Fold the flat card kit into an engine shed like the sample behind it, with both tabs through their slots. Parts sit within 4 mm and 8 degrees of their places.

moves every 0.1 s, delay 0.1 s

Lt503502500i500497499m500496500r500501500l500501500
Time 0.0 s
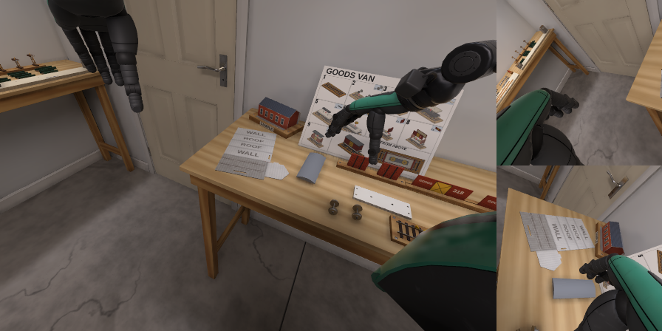C539 R561562348500600500449500586096t515488623i521606624m504606625r487607622l472604602e616507254 L458531328501600500550500413096t515512623i521394624m504394625r487393622l472396602e411508249

Lt501512495i501493497m500485496r500509502l500509505
Lt501517492i502494497m500485495r499515503l497513506
Li503494497m501485494r496515502l496513505
Li502494497m501486493r496515501l497514505
Lm500486492r499515500l498514503
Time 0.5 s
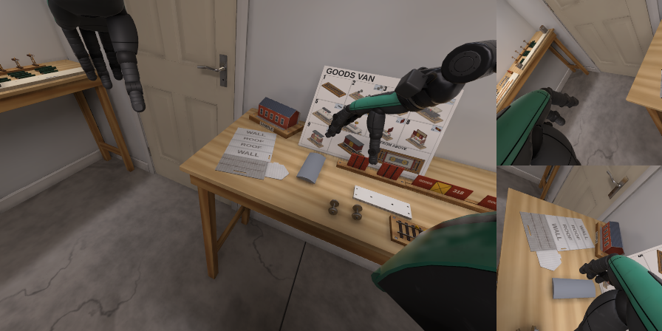C539 R561562348500600500449500586096t515488623i521606624m504606625r487607622l472604602e616507254 L458531328501600500550500413096t517528616i523390623m504375619r485409624l469413610e411508249

Li501494497m500488493r501515499l499514502
Li501494497m500492495r502514498l501514501
Li500494497m500494497r502514497l503513500
Li500494497m500495498r502514496l504512499
Li500494497m500496498r502513496l505512498
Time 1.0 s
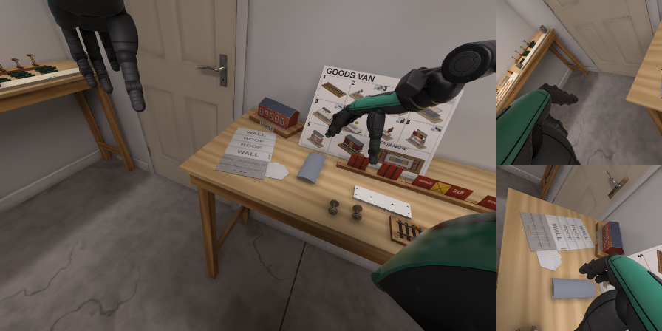C539 R561562348500600500449500586096t515488623i521606624m504606625r487607622l472604602e616507254 L458531328501600500550500413096t517530615i524385620m505358610r486434622l470435612e411508249

Li501494497m500496497r502513495l505512497
Li501494497m500495497r501512494l505511497
Li501494496m500496497r501512493l505510496
Rm500498500 Li500495496m500496497r501511493l503507496
Ri498500500m500481499r500489501l500498501 Li500494496m500496496r502511492l502505497
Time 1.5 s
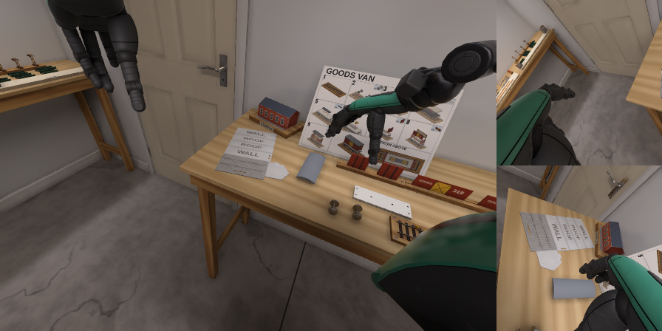C539 R561562348500600500449500586096t515488623i521606624m504606625r487607622l472604602e616507254 L458531328501600500550500413096t517530615i525376615m504351606r488454612l478453607e411508249

Ri496500500m500456485r500458494l502476507 Li501492494r502510491l502504497
Ri495500500m502446462r502437467l506446496 Li501493494m500498498r503509491l502503497
Rm502461457r503451448l507440468 Li501495496r501509490l502502497
Ri498500500m502484471l505464455 Li500495496r501506492l502502497
Rl501490466 Li500495495r500504493l502502497
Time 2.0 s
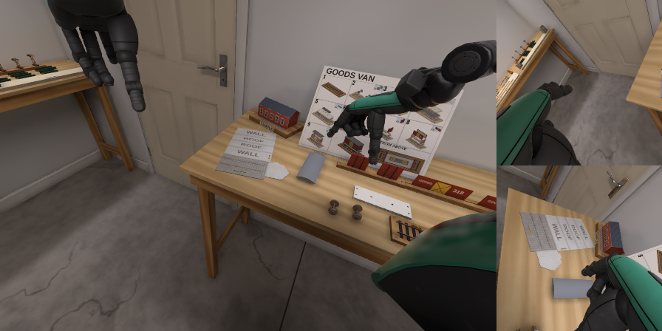C539 R561562348500600500449500586072t515488623i516604624m506545584r490540579l478540585e616507254 L458531328501600500550500413096t517530615i526368609m504347602r491469598l479460602e411508249

Rm500499494l500501485 Li500495495r500501495l502502497
Rm500500495r500500498l500501496 Li501495495r500501495l502502497
Rr500501496l500501497 Lr500500495l502502496 B502501498
Rr500501496 Li501495495r500500496l502502496 B506502491
Rr500500498 Li500496495r500500496l502502496 B513504482
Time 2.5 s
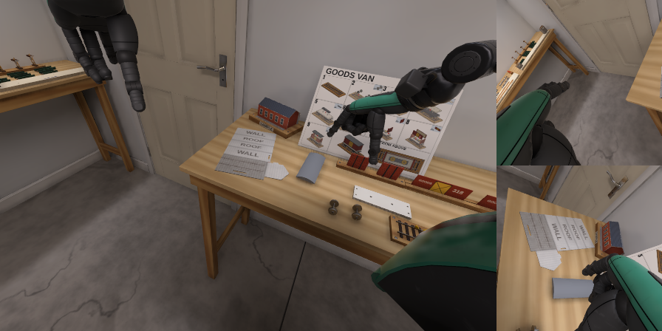C539 R561562348500600500449500586072t515488623i515606624m506544574r490540568l478539560e616507254 L458531328501600500550500413096t517530615i526362603m504347602r492472589l480464597e411508249

Rr500500499 Li500496495r500499496l503502496 B519507472
Li500496495r500499496l503502496 B526509464
Lr500499496l502501496 B531510457
Li501496495r499499496l502501496 B535511451
Li501496495r499499496l502501496 B538513446
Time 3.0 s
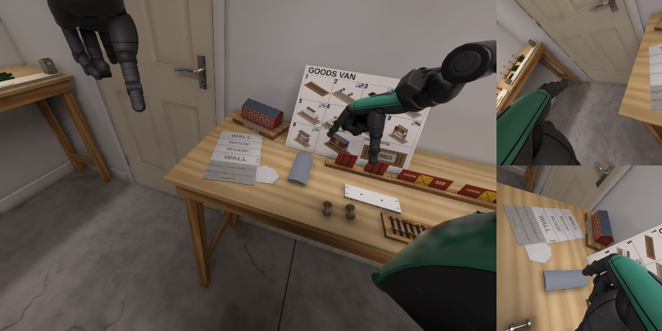C539 R561562348500600500449500586072t515488623i515606624m506544574r490540566l478539559e617507255 L458531328501600500550500413096t517530615i526359600m504347602r492471582l481467591e412508246

Li501496495r500499497l502501496 B541513442
Li500496495l502501496 B543513440
Li500497496l502501496 B543513440
Ll502501496 B542514441
Li500499499l502500496 B540513443
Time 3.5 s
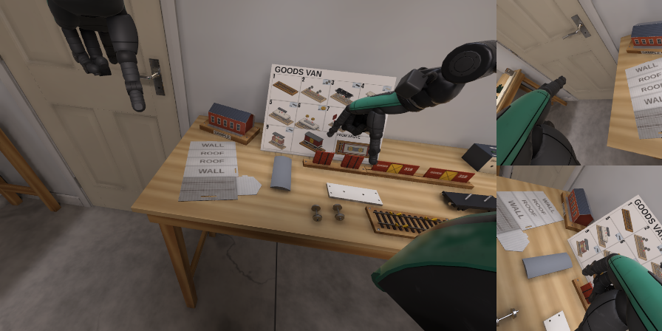C539 R561562348500600500449500586072t515488623i515606624m506544574r490540566l478539559e617507255 L458531328501600500550500413096t517530615i527355595m504347602r491470577l481468585e413508245

L501499499l502500496 B538512446
Ll502500496 B534511452
R501500500 Ll502500496 B529510459
Ll502500496 B524508466
Ll501500496 B518506474
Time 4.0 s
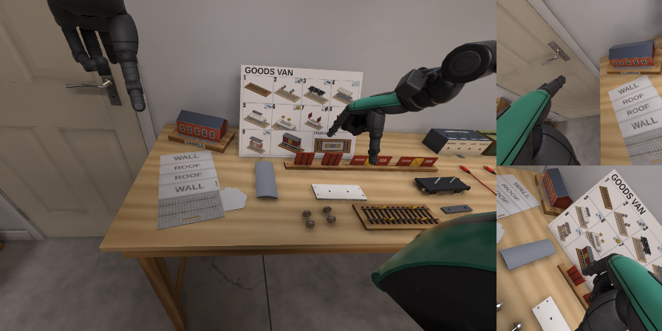C539 R561562347500600500449500586072t515488623i515606624m506544574r490540566l478539559e617507254 L458531328501600500550499413096t517530615i527354594m504347602r492470577l482468580e412507246

Ll501500496 B512504483
Ll502500496
Ll502499496
Ll502499496
hold
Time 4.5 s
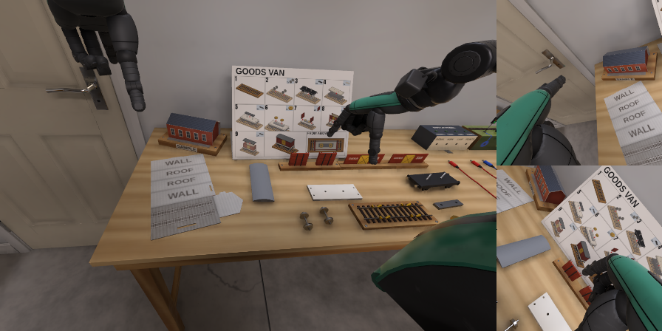C539 R561562348500600500449500586072t515488623i515606624m506544574r490540566l478539559e616507254 L458531328501600500550500413096t517530615i527354594m504347602r492470577l481468574e411508249

hold
hold
R497501500500496500500t500505501i500496501 L496501497499505500500
R494502499501492500500t500510502i500490502 L493503493498510501500
R489504498502489500500t500512501i500488501 L490507490496514501500
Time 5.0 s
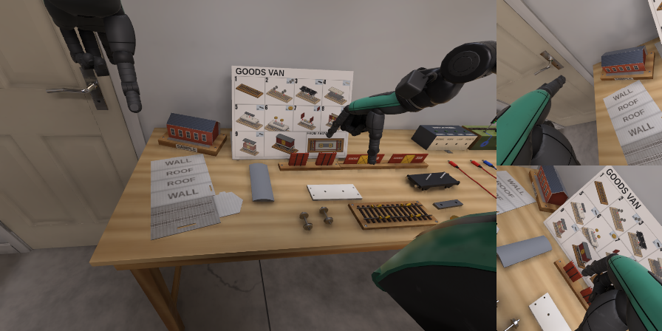C539 R560563347500600500446500584067t515491624i515602625m506544574r490540566l478539559e616508254 L457531327500600499545499411096t517530615i527354594m504347602r492470578l481468573e410508248

R484506499502486501500t500511499i500487495 L488510488495517501500
R480510499501485501500t500510494i500489491 L486514488495519502500
R477512500501485500500t500511488i501489484 L486518488496519502500
R474514499501485500500t501511484i500494490 L486522488496519501500
R472516499502485501500t500504491i500497493 L487524488495519501500
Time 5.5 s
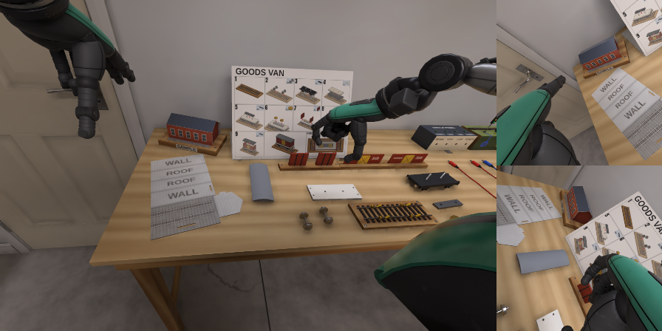C539 R551568347499600503427498568036t516511616i516580612m506544574r490540566l478539559e618514261 L451539321496600492515493401096t517530615i527354594m504347602r492470578l481468573e401515242

R470517499502485501500t500503495i500499498 L487526488495519502500
R468519500502485500500t499503500i500496500m500500499r500500499 L487528489495519502500e486517487
R466519500501485500500t500501498i500498499m501500500r500501500 L487531490495519501500e488516488
R466520500501485501500t500502499i500498499m501500500 L488532491495519501500e489516488
R466522499502485501500t500506499i501495498m500500497r500501498l501500498 L488533492495519501500
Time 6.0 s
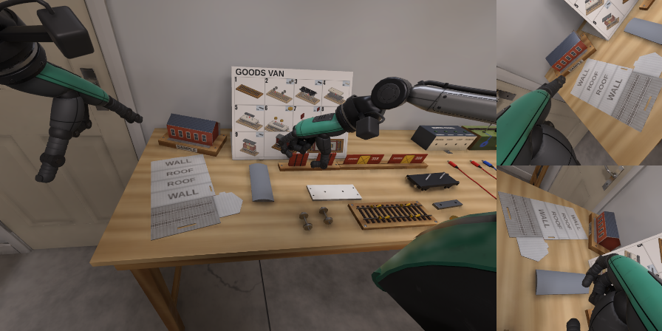C539 R534577347497600505411496545029t516516608i516576608m507544574r490540566l478539559e617521275 L443554315489598486480484403096t517530615i527354594m504347602r492470578l481468573e392524235

R466522499502485501500t500500499i500501499m499500500r500499500l501500500 L488533494496519502500
R466522499502485501500r500499501 L488534494495519502500
R467521499502485500500m500500502l500500501 L489533496495519502500
R468521498502485500500 L489533498495518502500
R470520498501485501500 L490532499496519501500
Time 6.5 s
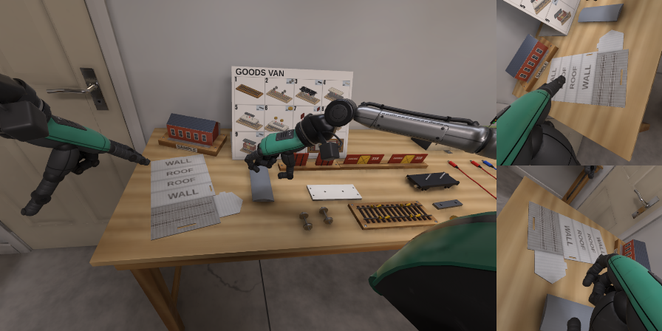C539 R516589346495600507402494518029t516517607i516577607m506544574r490540566l479539559e612534291 L437571312480597484449475417096t517530615i527354594m504347602r492470578l481468573e389534231

R472520498501485501500 L490531500496519501500
R474519498502485501500 L490529502496519502500
R477518498502485501500 L491527504495519502500
R481516498502485501500 L492525506495519502500e507506512
R485515497502485500500 L492522508496519502500
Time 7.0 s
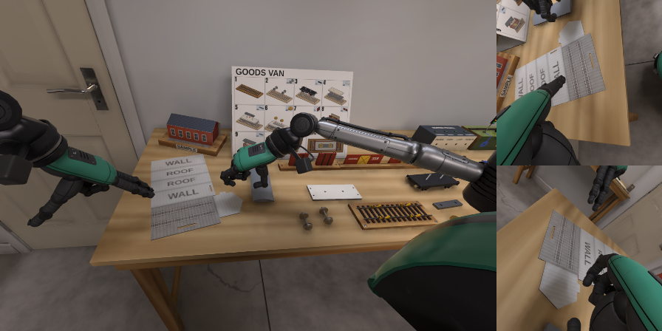C539 R502599345491599508401492490029t516516607i516577607m506544574r490540566l479539559e602548303 L431587313472595484425468442096t517530615i527354594m504347602r492470578l481468573e390542233

R489513497502485500500 L493519510496518502500
R493510497501487501500 L494516510496516501500
R496508497501489501500 L495512509497514501500
R499506498 L497509505499508501500
R500504499500498500500 L499506502500503501500
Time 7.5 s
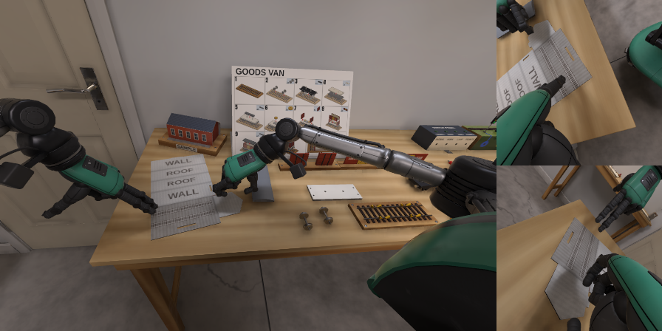C539 R497605344489599508406492467029t516516607i516577607m506544574r490540566l479539559e596555307 L428596318465593487413463468096t517530615i527354594m504347602r492470578l481468573e395544241

hold
L500500500500500500500
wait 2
L503502500
L508508500
L509512500
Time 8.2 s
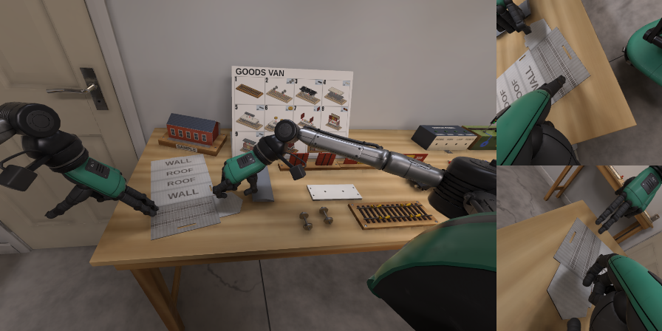C539 R497606344489599508406492467029t516516607i516577607m506544574r490540566l479539559e595556307 L428597318465593487413463469096t517530615i527354594m504347602r492470578l481468573e396545242

L505512500
L500511499
L497511499
L496509498
L496505496m499502503
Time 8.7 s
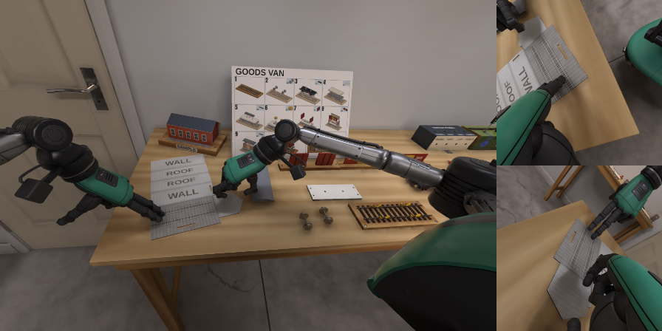C539 R497606344489599508406492467029t516516607i516577607m506544574r490540566l479539559e595556307 L430603318465593488412463469096t517530615i527354594m505345600r492470578l481468573e396548242

L495502494m499505507
L493502492m500507508
L490502489m502511512
L489503488m503509510
L490503489m504511512
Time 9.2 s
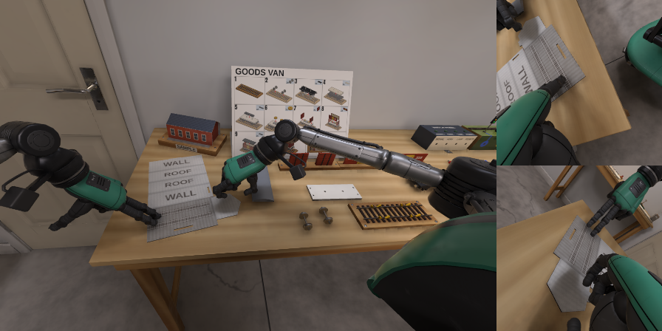C539 R497606344489599508406492467029t516516607i516577607m506544574r490540566l479539559e595556307 L427603315466593489412464468096t517530615i527354594m503345600r492470578l481468573e393549238

L492503492m505512512
L494503494m506511511
Lm505509509
Lm503508508
Lm500507507
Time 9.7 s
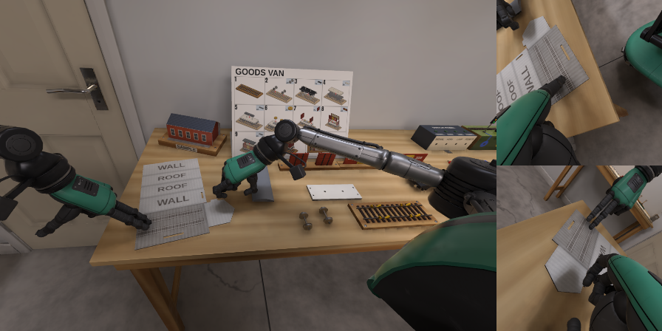C539 R497606344489599508406492467029t516516607i516577607m506544574r490540566l479539559e595556307 L424603312467594489412465468096t517530615i527354594m506348603r492470578l481468573e391549235

Lm498506505
L498507498m497505505
L498510500m496504504
L497512500
L495513498m496506507
L493513497m496505506
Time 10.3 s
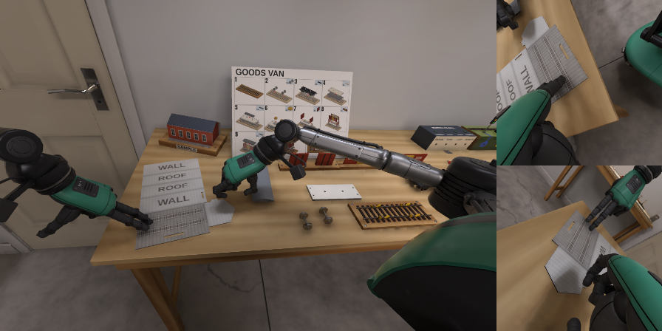C539 R497605344489599508406492467029t516516607i516577607m506544574r490540566l479539559e595556308 L424604313468594490411466468096t517530615i527354594m505345600r492470578l481468573e391550235

L492513497m495505506
L492512497m496507508
L493511497m496508510
L494511498m497509512
L494510498i500499499
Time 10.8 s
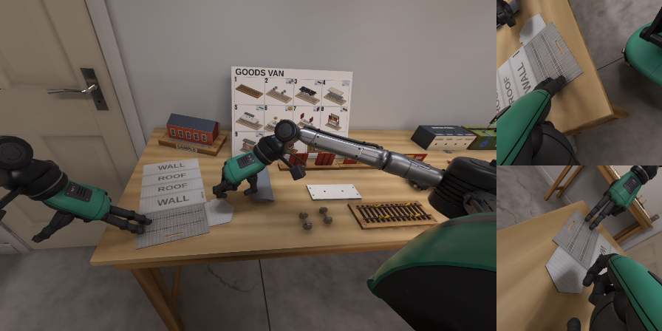C539 R497606344489599508406492467029t516516607i516577607m506544574r490540566l479539559e595556308 L421606312470595491411468468096t517530615i527354594m504339591r492470578l481468573e390551233

L495510498i501498497m498510513
L496509499i501498496m499510514
Li502498496m499510514
Li502497496m500510514
Li501496494m499510514
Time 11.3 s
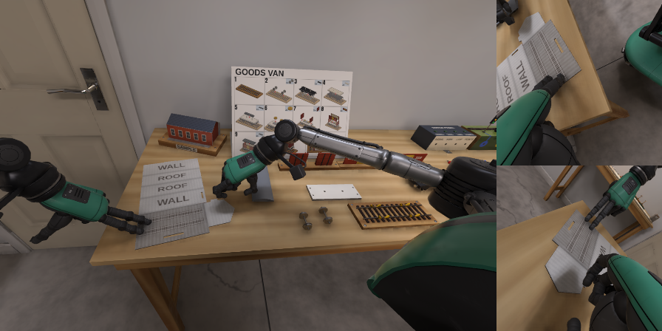C539 R497606344489599508406492467029t516516607i516577607m506544574r490540566l479539559e595556308 L420607312470595491411468468096t517530615i528352591m504337587r492470578l481468573e390551232

R499501500 Li500498496m499510514
R498501498 L498509498i499504505m498509514
R497502496 Li499504506m497509514
R496502496500501500500 L498510499i499502503
R496502497 Li499500501m497509514
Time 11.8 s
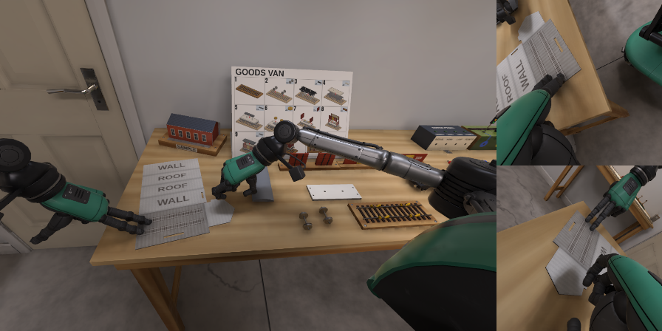C539 R497606343489599508406492467029t516516607i516577607m506544574r490540566l479539559e595556307 L420607311470595491411468468096t517530615i528352591m505336586r492470578l481468573e390551232

R496502497 Li499499499
R496503497 Li499500500m496509514
R496503496500501500500 Li498503504
R496502496 L498510499i498505506m496509514
R497502497 Li498507509
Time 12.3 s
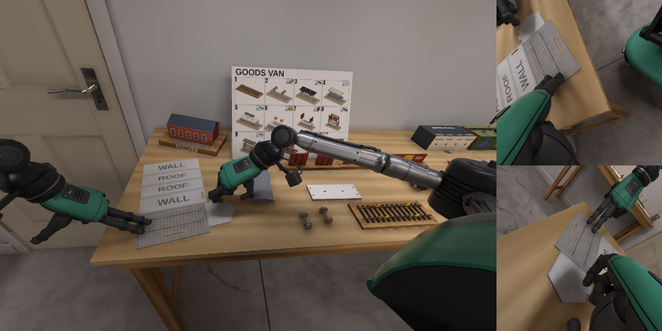C539 R495607341489599508406492468029t516516607i516577607m506544574r490540566l479539559e595556307 L420607312470595491410469468096t517530615i527351589m504336586r492470578l481468573e390551232

R497502497 Li499510512m497509514
R496503497 Li500510512m497509514
R496503497500501500500 Li501510511m498509514
R496503496 Li501510511m498509514
R496502497 Li501511511
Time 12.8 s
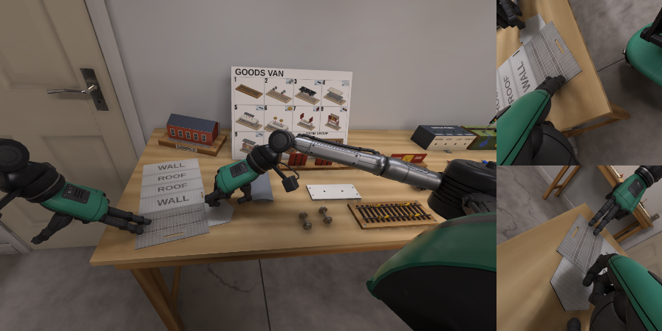C539 R493608338489599509405492469029t516516607i516577607m506544574r490540566l479539559e595557307 L421607312471595491410470468096t517530615i527354594m504337589r492470578l481468573e390551232

R497502498 Li501511511m498510514
R498503500
R499504501 Li501509509m497510513
R499504501 L495512498i500507507m497510513
R499504501 Li499505506
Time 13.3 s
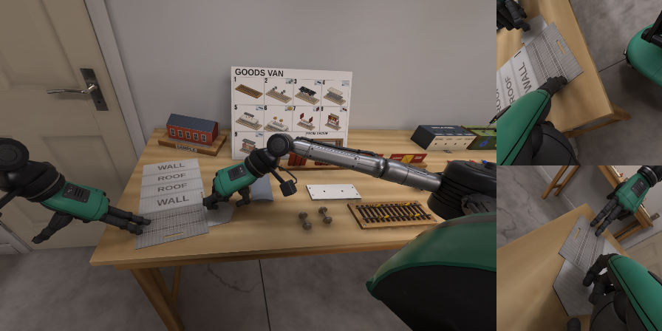C539 R492609337489599509405492469029t516516607i516577607m506544574r490540566l479539559e595557307 L421607312472596491410470468096t517530615i528357597m505339592r492470578l481468573e390551232

R498503501 Li498504505m496510513
R498503501
R499503501 L494512497i498504505m496510513
R499504502
R499504502
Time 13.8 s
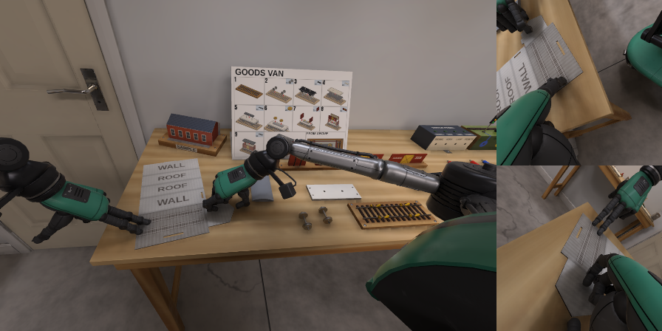C539 R492611337489599509405492469029t516516607i516577607m506544574r490540566l479539559e595558307 L421607312472596492410470468096t517530615i526356597m504340592r492470578l481468573e390551232

R499501501 Li500504504m498510513
L494512499i501501501m499510513
Li503499499m501510513
Li503500499m501510513
Li502498496
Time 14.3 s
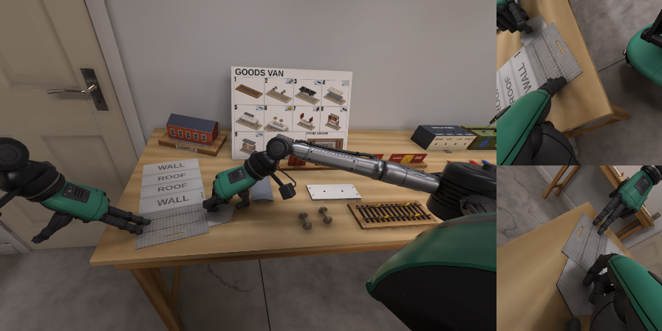C539 R492611337489599509405492469029t516516607i516577607m506544574r490540566l479539559e595558307 L421607312471595491410470468096t517530615i527356596m504339592r492470578l481468573e390551232

Li501497495
Li500500499m498510513
R498501501 Li498502503
R497501501 Li498503504m497510513
R496502500 Li499502503m496510513
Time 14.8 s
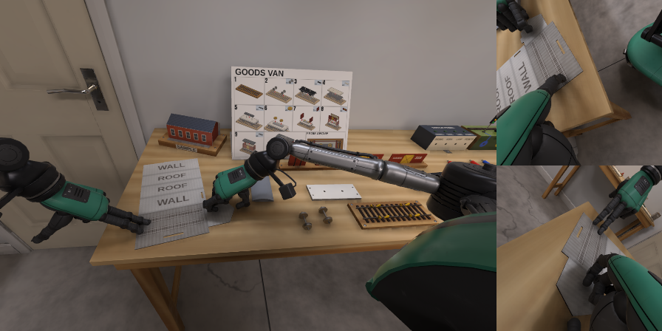C539 R492611337489599509405492469029t516516607i516577607m506544574r490540566l479539559e595558307 L421607312471595492410470468096t517530615i528355594m505339592r492470578l481468573e390551232

R496502500 Li498504505m496510513
R496501500 Li498504505m496510513
R496501500 Li498504505m496510513
R496502501 Li499504505
R497502501t501501500 Lm497510513
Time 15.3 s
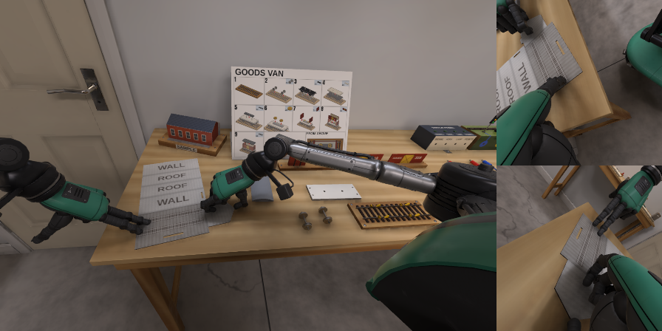C539 R491611336489599509405492469029t516516607i516577607m506544574r490540566l479539559e594558308 L421607312471595492410470468096t517530615i526356596m504339592r492470578l481468573e390551232

R496502500 Li500505506m498510513
Li501505506m499510513
R499501501 Li501506506m500510513
Li501506506
Rt500501499
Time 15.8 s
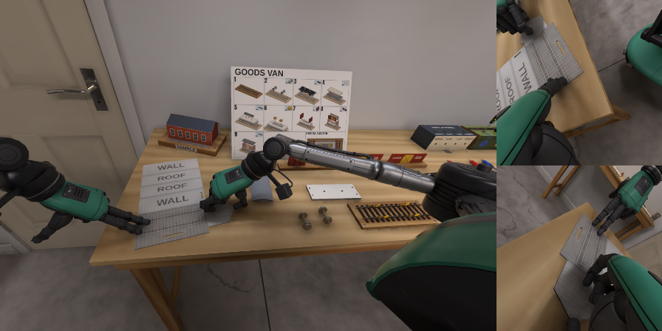C539 R491611336489599509405492469029t516516607i516577607m506544574r490540566l479539559e593559308 L421606312471595492410470468096t517530615i527357597m505340593r492470578l481468573e389551232

hold
Li499505505
Lm498509513
Li498505505m497509513
R496497500500500497500 Li498504505
R494492499501500495500t499501499 Li497505505m496510513
R492487499502500493500 Li498505506
R491484498502500491500t499502499 L495512498i498506506
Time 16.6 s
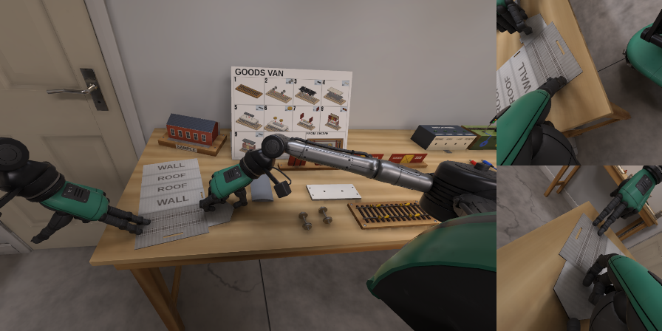C539 R490609336492599510405496469029t516516607i516577607m506544574r490540566l479539559e592558309 L421606312471595491410470468096t517530615i526356596m504339592r492470578l481468573e389551232

R488483497503500490500 Li499505505m498509512
R485484496503500489500 L495512498i500504504m499509512
R481485495503500488500 Li501503503m500509512
R479487495503500488500 Li502502502m501509512
R476490494503500488500 Li503501502m501508512
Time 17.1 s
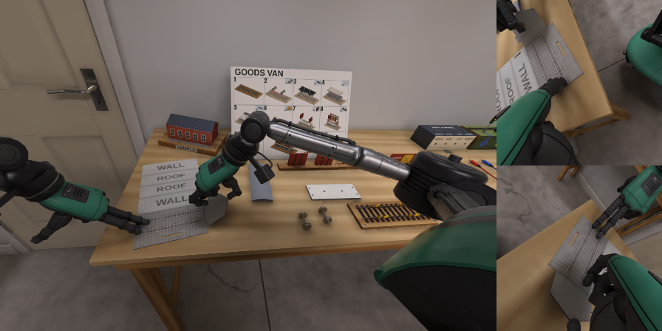C539 R486600335510598515406515470030t516515607i516577607m506544574r490540566l479539559e582559315 L421606312471595491410470468096t517530615i526358598m504340593r492470578l481468573e389551232

R474494493503500488500t500503499 Lm501508511
R472499492504500488500 Lm501510513
R472503492504500487500t500504499 Li501502501m501510513
R474508493503499488500 Li501497496m500510513
R476512494503499489500 Li501497495
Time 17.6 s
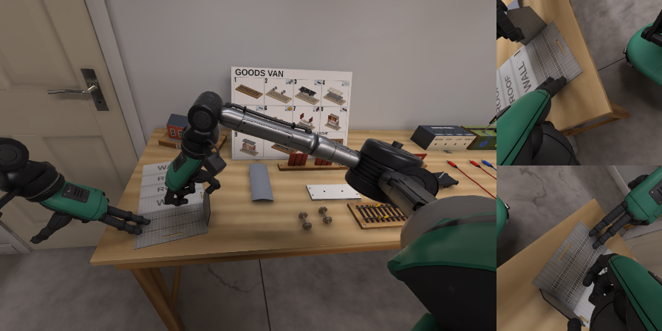C539 R475595332532592522411537472028t515517606i516577607m506544574r490540566l479539559e561558323 L420607312471595491411469467096t517530615i527355596m505338591r492470578l481468573e389551232

R480515495503500490500 Li500500499m499510514
R484515497503500491500t501499500 Li499498497m498510514
R491512499502500494500t501498501 L498510499i499496494
R497507501t501497501 Lm498510514
L499510499m498509514
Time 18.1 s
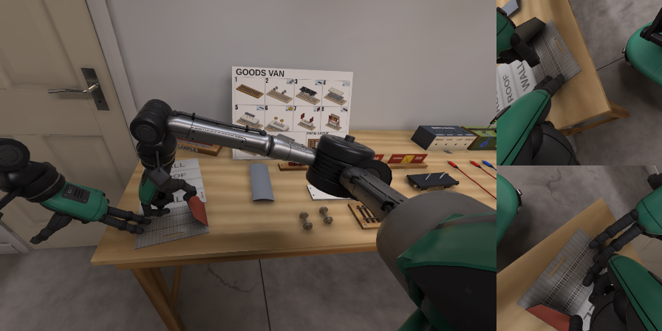C539 R466598328547584527419553474026t515520605i516577607m506544574r490540566l479539559e545558324 L420607312470595491411469468096t517530615i527351589m504336587r492470578l481468573e390551232

Rt501497501 Li500502504m498509514
Rt501497501 L499510499i500504507
Rt501497501 Li500505508m498509514
Rt501497501 Li500507509
R505501504498502501500 Li501506508m498509514
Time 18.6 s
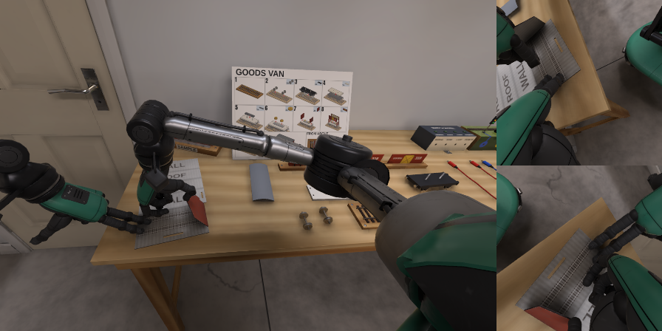C539 R466598328547584528419553474028t515517606i516577607m506544574r490540566l479539559e544558324 L420607312470595491411469468096t517530615i527351590m504336586r492470578l481468573e390551232

R510492508495507504500 L499511499i501508510
R514483512494511508500e524495502 Li501510512m499509514
R513478515494513509500t501500500e525493502 L499511499
R509478515494514508500t500501499 Li500510512m498509514
R505482514494514508500 Li500510511m498510514
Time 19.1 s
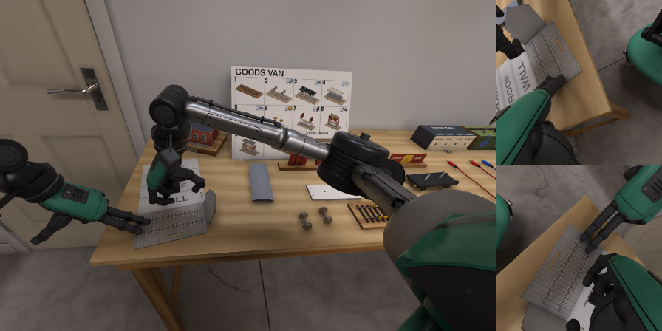C539 R470592331542589516412544482031t516515607i516577607m506544574r490540566l479539559e551556324 L420607312471595491410470467096t517530615i528354594m505338589r492470578l481468573e390552232

R502486515495514507500 L497512498i500508509
R500492516497515506500 Li499505505
R497496516498515506500 Li499504504m497510513
R493500517498516506500
R488502518499516505500 L497511498i498507508
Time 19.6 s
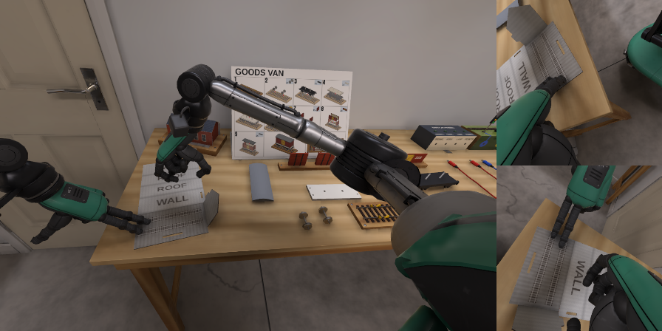C539 R471585338531595499405531504029t516516607i516577607m506544574r490540566l479539559e557556324 L421607312471595491410470467096t517530615i527354594m504338590r492470578l481468573e390552232

R483504521500517504500 Li498510510
R479504523500518504500 Li499510511m499510514
R476504524500519504500 Li500510510
R474504525501519503500 Li501508509m500510513
R473505525501519503500 Lm501510513
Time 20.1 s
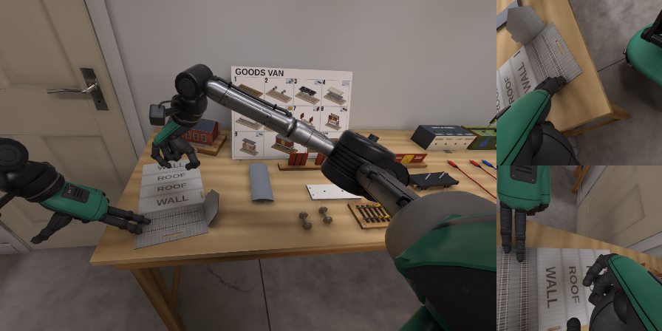C539 R461587348521597489409524533029t516516607i516577607m506544574r490540566l479539559e551556324 L421607312471595491410470468096t517530615i526356596m504338591r492470578l481468573e390551232

R473505525501519503500 Lm501510513
R474506524501519504500 Li501509509
R476507522501519504500 L496512498i500510510
R478509521501519504500e481497498
R479512520501519504500 Li499510510m499510513
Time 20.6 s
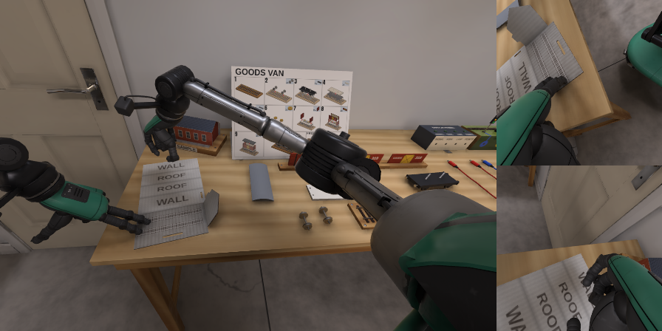C539 R448589360510598484425518563029t516516607i516577607m506544574r490540566l479539559e539556323 L421607312471595491410470467096t517530615i528356596m505339591r492470578l481468573e390551232

R479516519502519504500 Li498510510m498510513
R479521518502519504500 Li497510510m497510513
R480525518501520504500 Li497510510
R480528518501520503500 L495511498i497510510
R480530518501520503500
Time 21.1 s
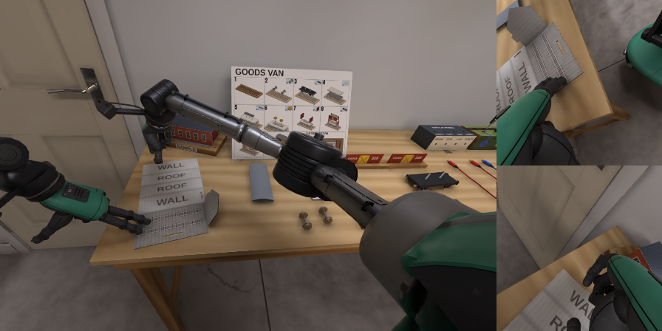C539 R437597370497599483450513586029t516516607i516577607m506544574r490540566l479539559e528557321 L421606312471595491410470468096t517530615i526356597m504339592r492470578l481468573e390551232

R483526515502517503500 L495512498i498510510
R491515508 Li499510510m499510513
R497505503501503501500 Li500510510m500510513
L495511498m501510513
Li501510509
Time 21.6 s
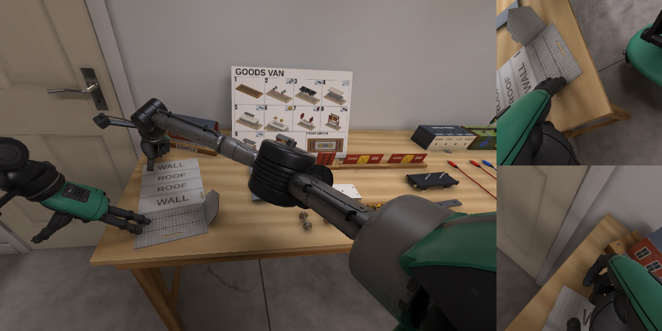C539 R430607375489598486470510595029t516516607i516577607m506544574r490540566l479539559e518558316 L421606312471595491410470468096t517530615i526356597m504339592r492470578l481468573e390551232

Lm501510513
Li500509509
R498502502 Li500507508
Li499505506m499510513
R498502502 Li498505506
